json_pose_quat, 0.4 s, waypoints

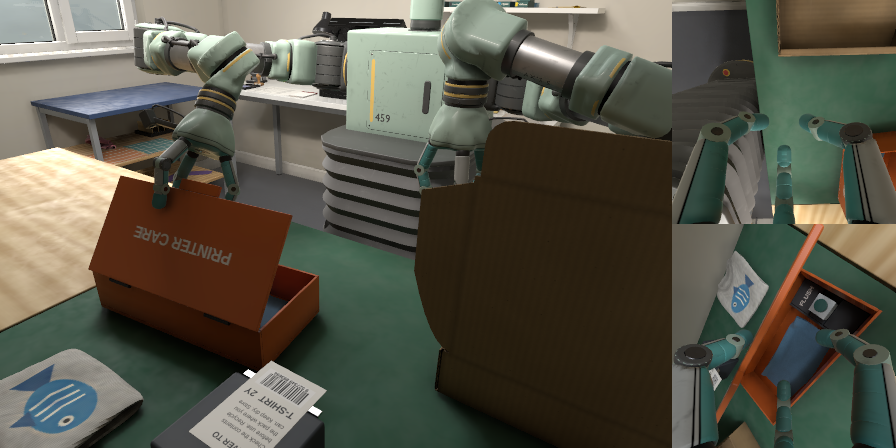R 553 -136 155, 56 6 -82, -82 -9 -57, 80, tips 0 -48 147, 42 24 147, -42 24 147. L 310 193 160, 1 0 -100, 88 47 1, 41, tips 0 28 146, 25 -14 146, -25 -14 146. Camera 949 407 431, -75 -50 -43, -56 83 1
{"right": {"position": [0.553, -0.136, 0.155], "rotation": [0.221, -0.712, 0.636, -0.198], "gripper": 0.080, "thumb": [0.000, -0.048, 0.147], "index": [0.042, 0.024, 0.147], "middle": [-0.042, 0.024, 0.147]}, "left": {"position": [0.310, 0.193, 0.160], "rotation": [0.002, 0.513, 0.859, 0.002], "gripper": 0.041, "thumb": [0.000, 0.028, 0.146], "index": [0.025, -0.014, 0.146], "middle": [-0.025, -0.014, 0.146]}}

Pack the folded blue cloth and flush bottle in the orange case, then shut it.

{"right": {"position": [0.510, -0.141, 0.103], "rotation": [0.219, -0.713, 0.637, -0.196], "gripper": 0.081, "thumb": [0.000, -0.049, 0.147], "middle": [-0.043, 0.024, 0.147]}, "left": {"position": [0.309, 0.193, 0.160]}}
